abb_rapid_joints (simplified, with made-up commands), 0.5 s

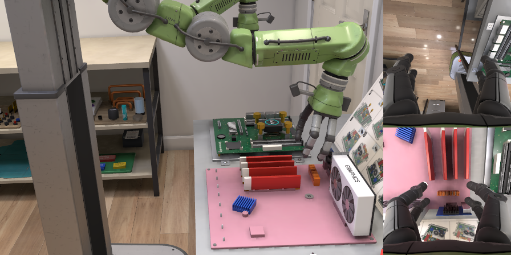R joints -2 31 22 39 125 138 37, 562 -192 95, -28 -5 -96, -5 100 -4, 77, tips 18 -46 147, 18 46 146, -18 46 147, -18 -46 147. L joints 24 -12 52 78 73 -162 146, 436 356 169, 0 0 -100, 13 -99 0, 126, tips 18 74 147, 18 -74 147, -18 -74 147, -18 74 147. Torso joints 781. Base. Camera 368 -1186 588, -8 91 -41, 100 7 -4
T_ROB_R: MoveAbsJ [-1.8,30.9,22.2,38.6,125.5,137.6,36.9], v10, fine, tool0;
T_ROB_R: g_MoveTo 76.6;
T_ROB_R: Set_thumb [18.4,-46.4,146.7];
T_ROB_R: Set_index [18.4,46.2,146.4];
T_ROB_R: Set_middle [-18.4,46.1,146.7];
T_ROB_R: Set_ring [-18.4,-46.4,146.7];
T_ROB_L: MoveAbsJ [24.2,-12.3,52.3,77.7,72.9,-162.5,146.4], v10, fine, tool0;
T_ROB_L: g_MoveTo 126.1;
T_ROB_L: Set_thumb [18.4,74.0,146.6];
T_ROB_L: Set_index [18.4,-74.1,146.5];
T_ROB_L: Set_middle [-18.4,-74.1,146.5];
T_ROB_L: Set_ring [-18.4,74.1,146.5];
Set_torso [781.3];
Set_base [0.0,0.0,0.0];

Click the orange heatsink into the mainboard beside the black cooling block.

T_ROB_R: MoveAbsJ [-1.9,32.0,19.2,39.0,127.9,133.9,39.6], v30, fine, tool0;
T_ROB_R: g_MoveTo 77.1;
T_ROB_R: Set_thumb [18.4,-46.6,146.7];
T_ROB_R: Set_index [18.4,46.5,146.4];
T_ROB_R: Set_middle [-18.4,46.4,146.7];
T_ROB_R: Set_ring [-18.4,-46.7,146.7];
T_ROB_L: MoveAbsJ [24.1,-12.3,52.3,77.6,72.9,-162.5,146.4], v10, fine, tool0;
Set_base [0.1,0.1,0.0];
